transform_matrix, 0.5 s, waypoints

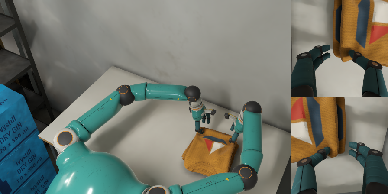R 644 -270 93, 8 27 -96, 97 21 14, 46, tips 0 -32 145, 12 31 146, -12 32 146. L 613 -131 93, 19 -21 -96, -97 -20 -14, 46, tips 0 32 145, 12 -32 146, -12 -31 146. Camera -362 -589 1327, 55 46 -70, 60 -80 -5
right matrix: -0.238 0.968 0.081 0.644 0.941 0.209 0.266 -0.270 0.240 0.139 -0.961 0.093; gripper: 0.046; thumb: 0.000 -0.032 0.145; index: 0.012 0.031 0.146; middle: -0.012 0.032 0.146
left matrix: 0.163 -0.969 0.187 0.613 -0.956 -0.202 -0.211 -0.131 0.242 -0.144 -0.959 0.093; gripper: 0.046; thumb: 0.000 0.032 0.145; index: 0.012 -0.032 0.146; middle: -0.012 -0.031 0.146

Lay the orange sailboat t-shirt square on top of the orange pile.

right matrix: -0.242 0.965 0.098 0.645 0.940 0.208 0.268 -0.269 0.239 0.157 -0.958 0.090; middle: -0.012 0.031 0.146
left matrix: 0.158 -0.965 0.208 0.614 -0.959 -0.200 -0.201 -0.131 0.235 -0.168 -0.957 0.090; thumb: 0.000 0.032 0.146; index: 0.012 -0.031 0.146; middle: -0.012 -0.032 0.146
